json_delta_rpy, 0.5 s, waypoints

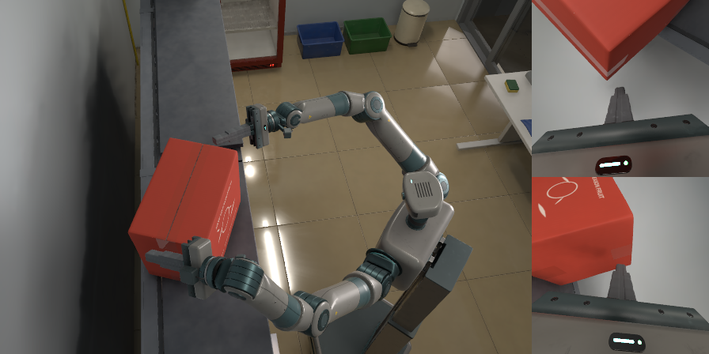R 647 324 1878, 37 92 15, 31 -27 91, 0. L 513 722 1935, 90 21 -37, -43 44 -79, 0. Camera 41 938 2930, 32 -46 -82, -81 -59 1

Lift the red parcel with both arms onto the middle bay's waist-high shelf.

{"right": {"position": {"x": 12.0, "y": 19.1, "z": 16.4}, "rotation": {"roll": 6.4, "pitch": 0.2, "yaw": -2.2}}, "left": {"position": {"x": -11.1, "y": 2.4, "z": -38.0}, "rotation": {"roll": -6.6, "pitch": 7.0, "yaw": 3.4}}}
